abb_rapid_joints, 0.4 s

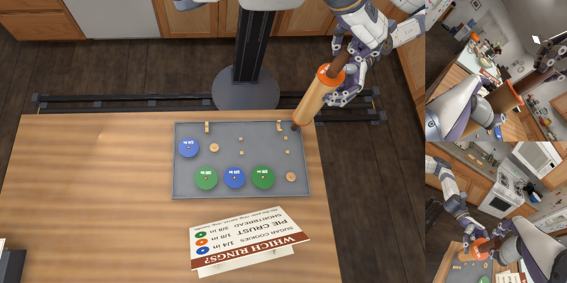R joints 113 12 -73 66 111 -82 -10, 548 56 419, -1 0 -100, 32 95 0, 20, tips 14 29 124, 24 63 126, 6 65 125, -10 40 59, -21 40 54. L joints 57 58 -60 124 15 -20 149, 548 61 286, 17 -99 0, -99 -17 -1, 52, tips 16 -14 124, 25 -81 126, 7 -82 125, -10 -43 56, -22 -42 51. Torso joints 701. Base. Camera 920 -243 880, -35 1 -94, 3 100 0
T_ROB_R: MoveAbsJ [113.0,12.4,-73.0,66.1,110.6,-82.1,-9.6], vmax, fine, tool0;
T_ROB_R: g_MoveTo 20.1;
T_ROB_R: Set_thumb [14.2,28.6,123.8];
T_ROB_R: Set_index [24.4,62.6,125.8];
T_ROB_R: Set_middle [6.1,64.9,124.8];
T_ROB_R: Set_ring [-9.5,40.5,59.3];
T_ROB_R: Set_little [-21.2,40.1,53.5];
T_ROB_L: MoveAbsJ [56.7,57.5,-60.4,123.7,15.2,-19.6,148.9], vmax, fine, tool0;
T_ROB_L: g_MoveTo 52.3;
T_ROB_L: Set_thumb [15.9,-14.3,124.1];
T_ROB_L: Set_index [24.8,-81.5,125.6];
T_ROB_L: Set_middle [6.9,-81.6,125.4];
T_ROB_L: Set_ring [-10.3,-43.0,56.0];
T_ROB_L: Set_little [-22.3,-42.1,51.0];
Set_torso [700.8];
Set_base [0.0,0.0,0.0];

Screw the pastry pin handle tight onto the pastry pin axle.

T_ROB_R: MoveAbsJ [126.0,11.5,-88.1,77.8,94.6,-82.4,52.6], vmax, fine, tool0;
T_ROB_R: g_MoveTo 5.1;
T_ROB_R: Set_thumb [17.3,42.8,119.8];
T_ROB_R: Set_index [22.7,52.9,122.7];
T_ROB_R: Set_middle [6.1,59.1,123.0];
T_ROB_R: Set_ring [-10.5,41.6,56.7];
T_ROB_R: Set_little [-21.1,41.0,52.3];
T_ROB_L: MoveAbsJ [56.5,57.6,-60.4,123.6,15.1,-19.4,148.9], vmax, fine, tool0;
T_ROB_L: g_MoveTo 37.3;
T_ROB_L: Set_thumb [17.4,-54.3,112.0];
T_ROB_L: Set_index [22.8,-61.3,122.5];
T_ROB_L: Set_middle [6.6,-60.5,120.1];
T_ROB_L: Set_ring [-10.6,-42.5,55.7];
T_ROB_L: Set_little [-21.9,-42.1,51.0];
